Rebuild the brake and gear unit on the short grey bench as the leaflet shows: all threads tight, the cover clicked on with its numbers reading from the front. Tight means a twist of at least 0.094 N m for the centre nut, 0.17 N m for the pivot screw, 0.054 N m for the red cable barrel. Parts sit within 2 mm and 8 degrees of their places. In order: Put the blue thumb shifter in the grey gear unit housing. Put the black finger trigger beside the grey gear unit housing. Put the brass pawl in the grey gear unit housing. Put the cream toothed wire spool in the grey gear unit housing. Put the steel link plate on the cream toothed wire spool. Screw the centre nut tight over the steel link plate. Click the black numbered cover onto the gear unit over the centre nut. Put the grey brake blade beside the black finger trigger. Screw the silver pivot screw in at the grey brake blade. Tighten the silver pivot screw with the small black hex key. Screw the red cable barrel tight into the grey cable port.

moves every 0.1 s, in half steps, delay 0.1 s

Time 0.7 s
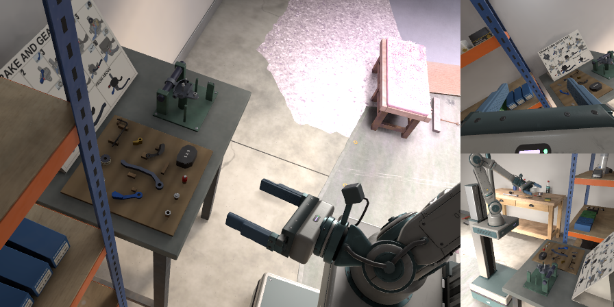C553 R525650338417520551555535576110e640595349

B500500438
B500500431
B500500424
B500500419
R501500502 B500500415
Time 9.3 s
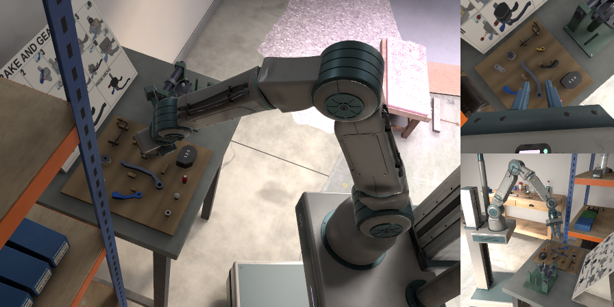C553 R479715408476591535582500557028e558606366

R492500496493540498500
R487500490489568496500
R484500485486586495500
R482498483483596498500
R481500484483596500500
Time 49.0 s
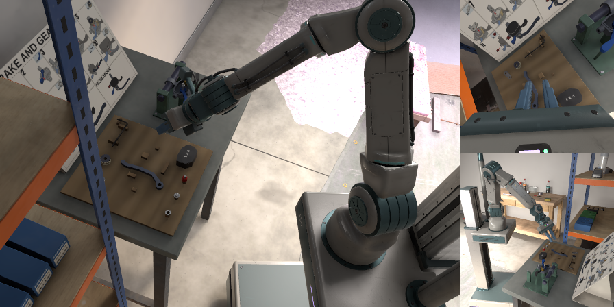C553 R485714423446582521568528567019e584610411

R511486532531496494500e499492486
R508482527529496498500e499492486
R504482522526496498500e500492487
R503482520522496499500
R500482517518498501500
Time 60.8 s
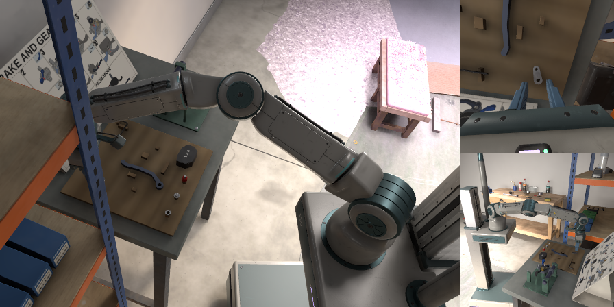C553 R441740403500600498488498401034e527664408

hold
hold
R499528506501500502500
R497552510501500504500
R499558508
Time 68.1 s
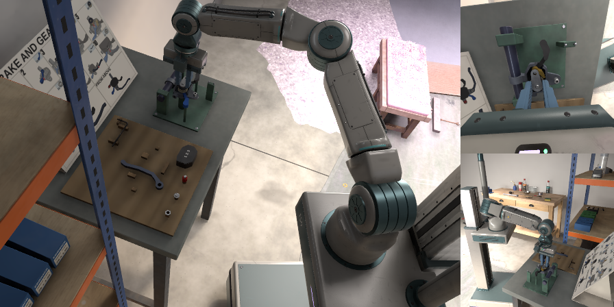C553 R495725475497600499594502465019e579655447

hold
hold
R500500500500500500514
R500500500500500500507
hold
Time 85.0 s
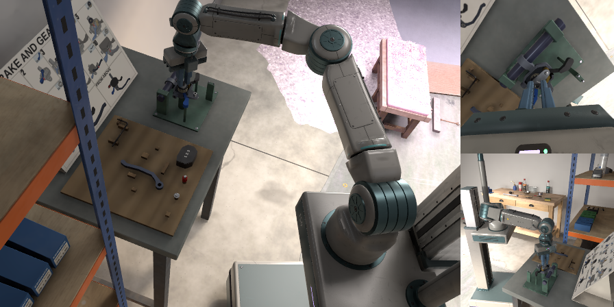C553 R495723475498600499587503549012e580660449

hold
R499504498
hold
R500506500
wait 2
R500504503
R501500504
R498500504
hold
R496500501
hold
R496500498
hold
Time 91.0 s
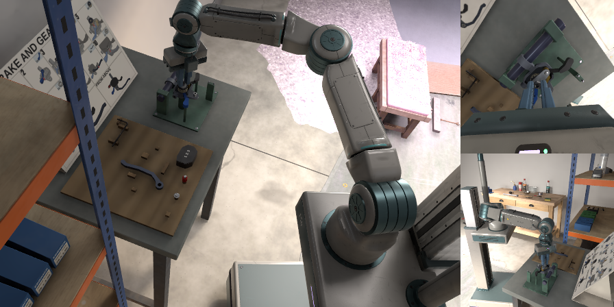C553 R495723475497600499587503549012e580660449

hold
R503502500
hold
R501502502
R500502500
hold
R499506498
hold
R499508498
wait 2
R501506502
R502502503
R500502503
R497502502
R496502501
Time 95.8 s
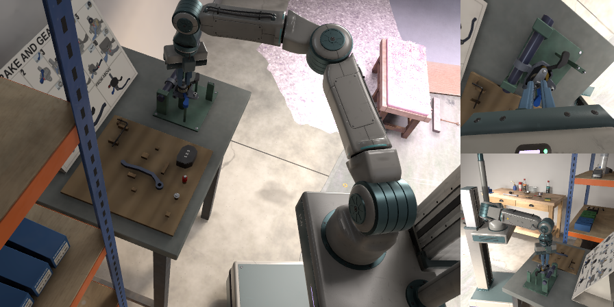C553 R495723475497600499598503520012e580658448

R503500500500626500500e497482492
R503500500500626500500
R503500500499626498500
R504500499499626498500e493478488
R504500499500626500500
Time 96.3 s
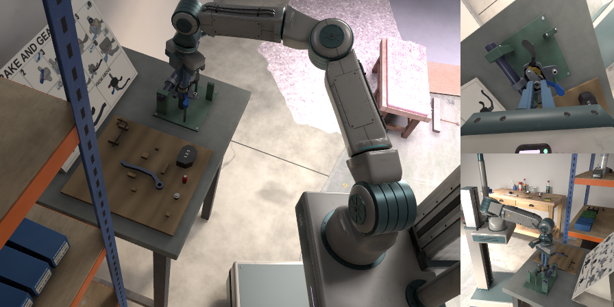C553 R495723475497600499563501423012e578653446

R504500499500626500500
R504500499499626498500e492478486
R506500498497626500500
R506500498497626500500
R506500498499626498500e488478484
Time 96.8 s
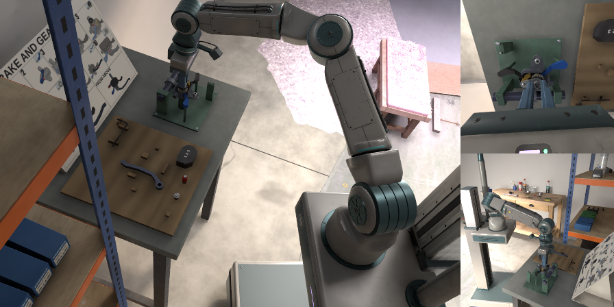C553 R495724475496600499461498408012e576647442

R506500498499626498500
R506498498499626498500
R506498498499626498500e486478481
R506498498499626498500
R506498498497626500500
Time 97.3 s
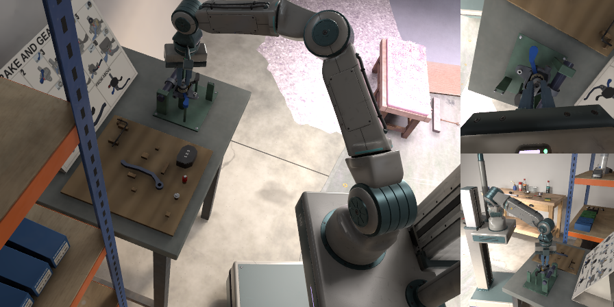C553 R495724475497600500400497493012e573641438

R506498498497626500500e484480479
R506498498499626498500
R507496500499626498500
R506496501499626498500e482484479
R506496501499618498500
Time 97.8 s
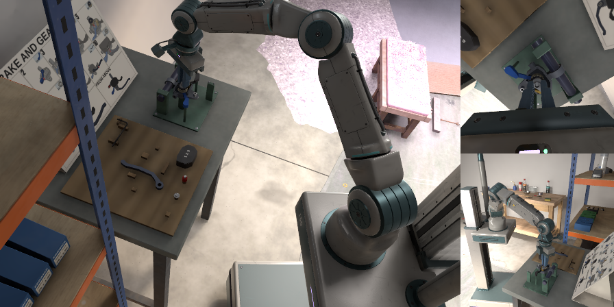C553 R495724474497600499447499585012e568636432

R506496501499578498500
hold
R506496501502506499500
hold
hold
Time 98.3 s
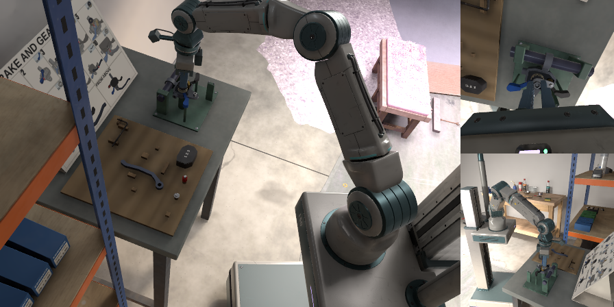C553 R495724474497600499501501600012e566635429

hold
R506496501499500498515
R506496501499500498509
hold
hold
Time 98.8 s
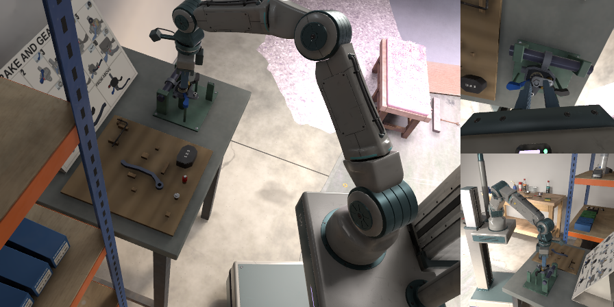C553 R496724475497600499502501600021e566634430

R499500498502472499500
R498500497500426500500e511510514
R498500497500390500500
R499500498500376500500e522518526
R499496498500374500500
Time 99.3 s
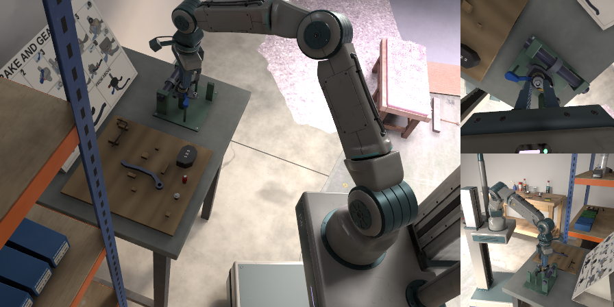C553 R495724474497600499451500587021e568636432

R500498500500374500500
R501500502500374500500e520522523
R500500500500374500500
R501500502500374500500
R500500500501374502500e516522521
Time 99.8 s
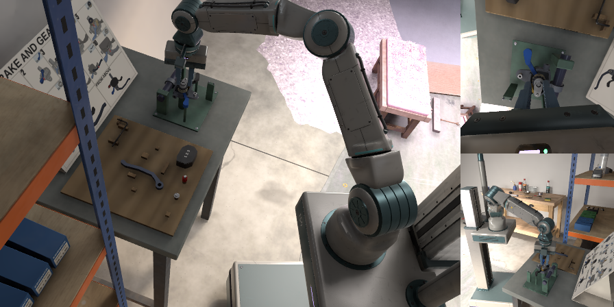C553 R495723474497600499400497496021e572641437

R499502498500374500500
R500500500500374500500e514526519
R499500498500374500500
R499500498500376500500e513526518
R500500500502376499500
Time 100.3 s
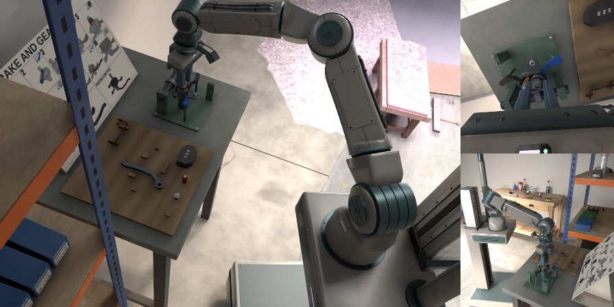C553 R495723474497600499458497410021e576646442

R498500501500374500500e509526516
R500500500500374500500
R500500500500374500500e511526514
R499500498500374500500
R499500498500374500500e507526512
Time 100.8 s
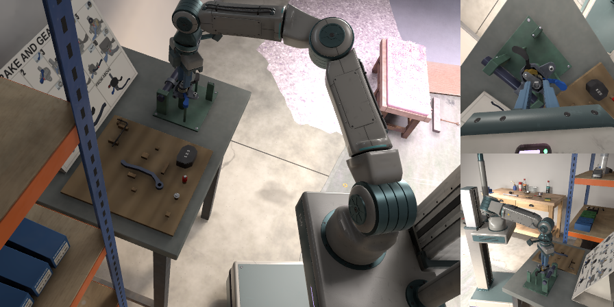C553 R496723474497600499560501420021e578652445

R500500500501374502500
R500500500501374502500e508522511
R500502500502374499500
R499504498502374499500e502524509
R499504498500400500500
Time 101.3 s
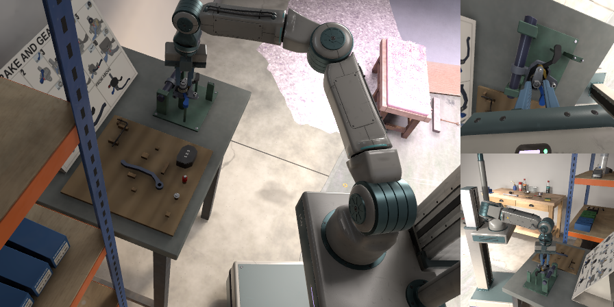C553 R496723475498600499599503517021e580658448

R500504500500446500500
hold
hold
hold
hold
hold
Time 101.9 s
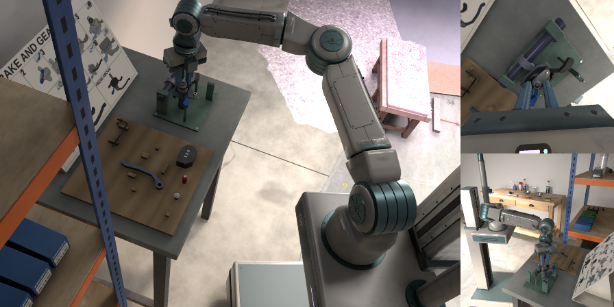C553 R495724475497600499587503549021e580660449

R500498500
hold
hold
hold
R500500500500500500479
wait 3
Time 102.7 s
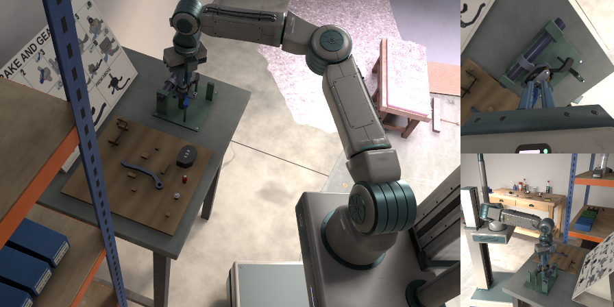C553 R495724475498600499587502549012e580660449

R499500498500526500500
R499500498498572501500e498490497
R500500500498610501500
R500500500500624500500e497484492
R500500500500626500500
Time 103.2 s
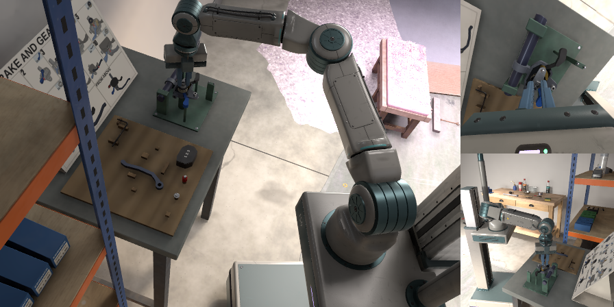C553 R495724475497600499600503509012e580658448

R500500500500626500500
R502500499500626500500e496478491
R503502500500626500500
R503502500500626500500
R503502500499626498500e492482489
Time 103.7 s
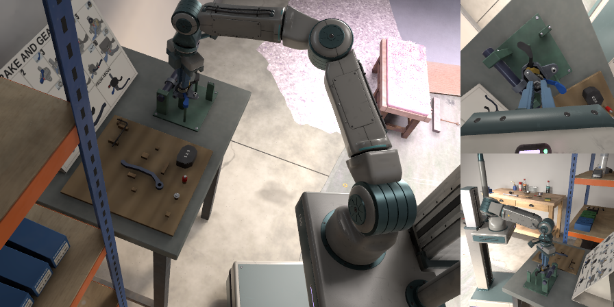C553 R495724475497600499554501416012e578653446

R503502498499626498500
R503500498497626500500
R503500498499626498500e491478484
R503500498499626498500
R503500498499626498500
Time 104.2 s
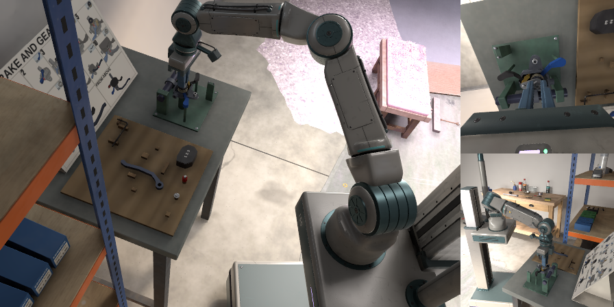C553 R495724475497600499451498413012e576647442

R503500498500626500500e488478484
R503500498500626500500
R503500498498626501500
R503500498497626500500e484478479
R503500498497626500500
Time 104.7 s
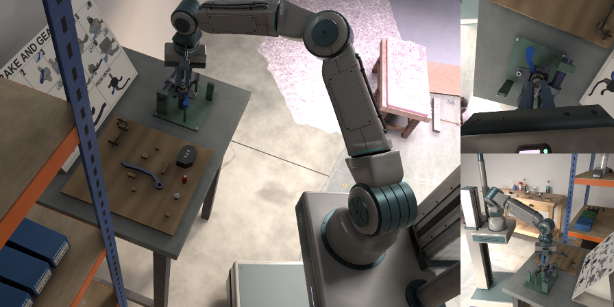C553 R495724475497600500400497504012e572641438

R503500498499626498500e483482480
R503500498499626498500
R503500498499626498500
R503500498500626500500e482482476
R502500499500600500500
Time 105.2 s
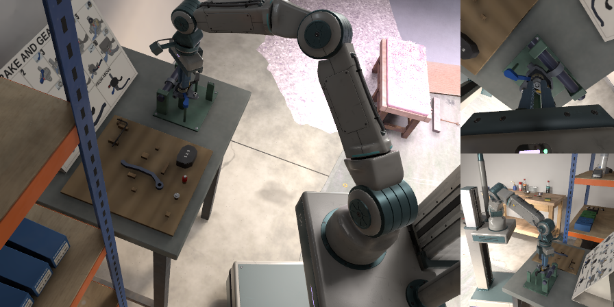C553 R495724474497600499457500590012e568637432

R502498499499554498500
hold
hold
hold
R502498499500498500515
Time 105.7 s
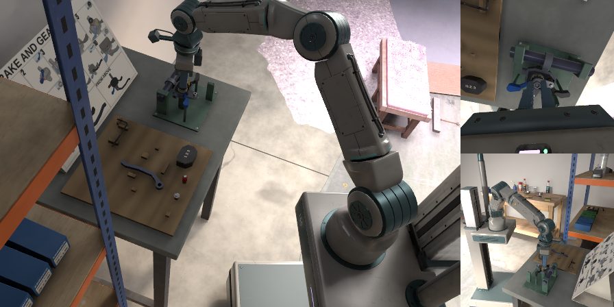C553 R495724474497600499502501600012e566635430

R502498499500498500509
R502498499500500500500
hold
R500500500500474500500
R500498500500428500500e514510515
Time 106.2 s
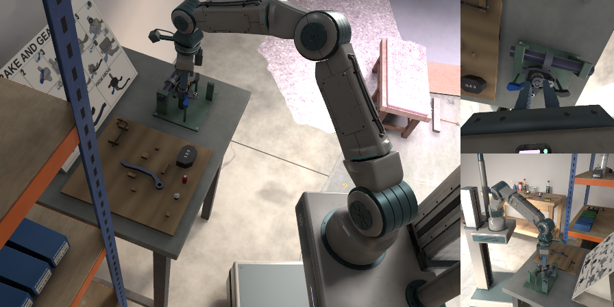C553 R495724474497600499500501600021e566635430

R500498500500390500500
R500496500500376500500
R499496498500374500500e520518523
R500498500500374500500
R501500502500374500500e521522524
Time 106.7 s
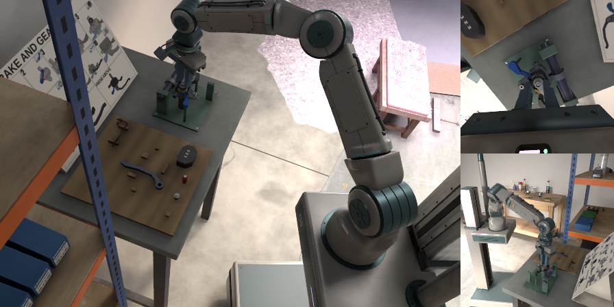C553 R495723474497600499418499558021e570638434

R500502500500374500500
R499500498500374500500e517522520
R500500500500374500500
R500500500500374500500e517524520
R500500500500374500500
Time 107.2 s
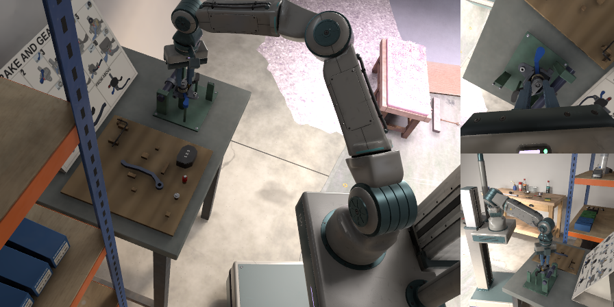C553 R495723474497600499411497454021e574643439

R500500500500374500500e513524518
R499500498500374500500
R499500498500374500500e512526516
R499502498501374502500
R498500501501374502500e511526514
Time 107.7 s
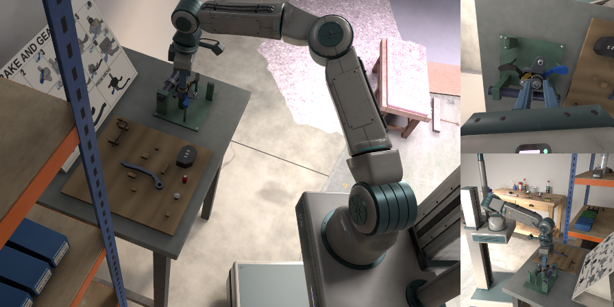C553 R495723474497600499500499400021e577649444

R500500500502376499500
R500500500502374499500e506524511
R499500498500374500500
R500500500500374500500e507524512
R500500500500374500500
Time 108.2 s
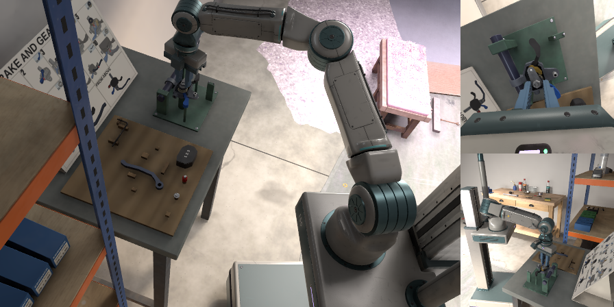C553 R495723474497600499588502453021e579655447

R500502500500374500500e506524511
R500504500500374500500
R500504500500400500500
R499504498501446502500
hold
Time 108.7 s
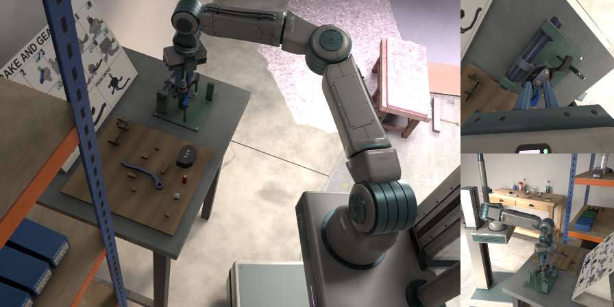C553 R495724475497600499588503547021e580660449

R500500500
hold
R500500500500502500479
Re498504501
hold
hold
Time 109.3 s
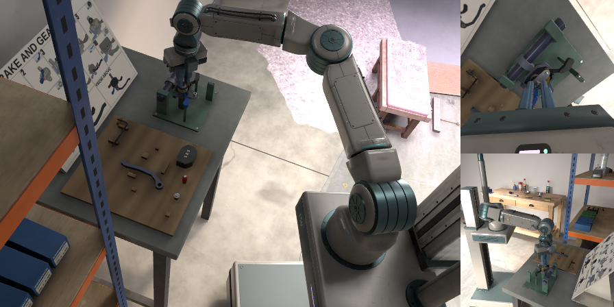C553 R495724475497600499587503549012e580660449

R499500498500508500500
R499500498500548500500
R500500500500592500500e496488495
R500500500500620500500
R500500500500626500500e495484494
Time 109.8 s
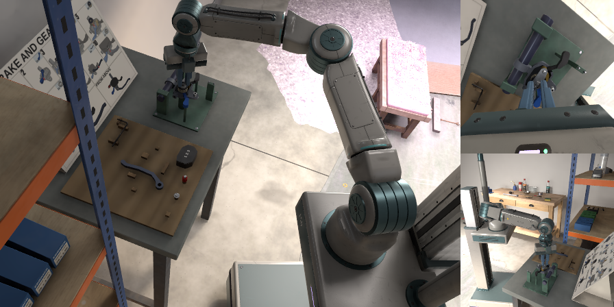C553 R495724475497600499598503520012e580659448

R500500500500626500500
R502500499498626501500
R502500499498626501500e496480491
R502502499500626500500
R502502499499626498500
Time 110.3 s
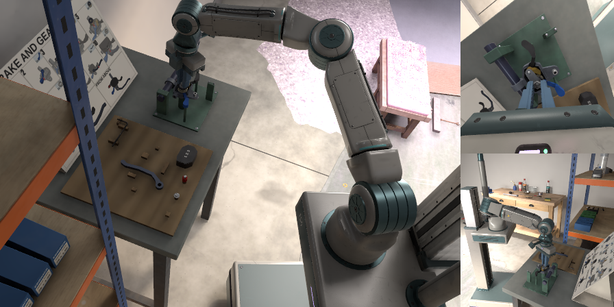C553 R495724475497600499563502422012e579654446

R502502499499626498500e490480487
R502502499497626500500
R503502498498626501500
R503502498500626500500e492478486
R503502498499626498500
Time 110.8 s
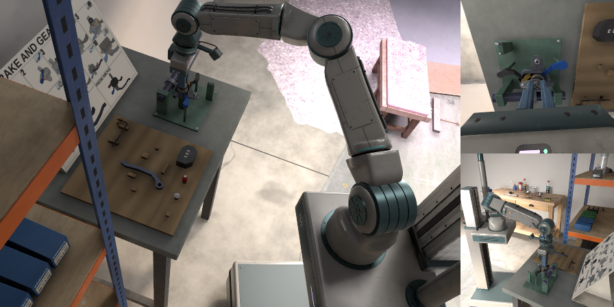C553 R495724475497600499460498408012e576648443

R503500498497626500500
R503500498497626500500e485478484
R503500498499626498500
R503500498499626498500e485482484
R503500498499626498500
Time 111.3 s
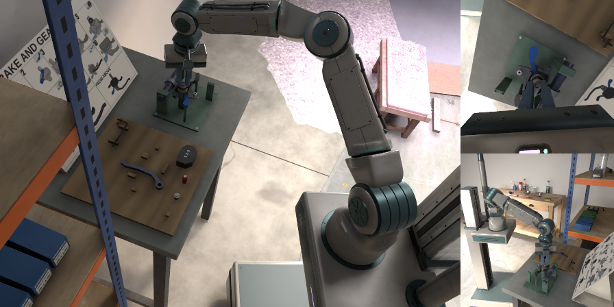C553 R495724475497600499400497493012e573642438

R503500498497626500500
R503500498500626500500e483480478
R503500498500626500500
R503500498499626498500
R503500498499618498500e482484479
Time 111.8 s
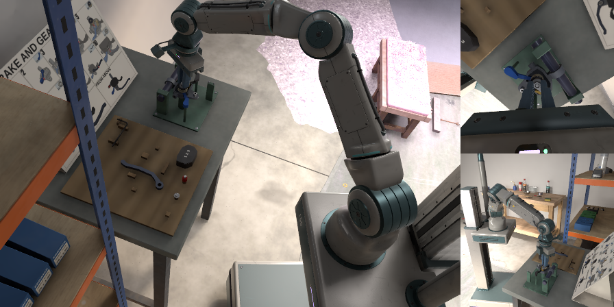C553 R495725474497600499448499585012e569638433

R502500499499576498500
R502500499500532500500
hold
hold
R502500499499498498514
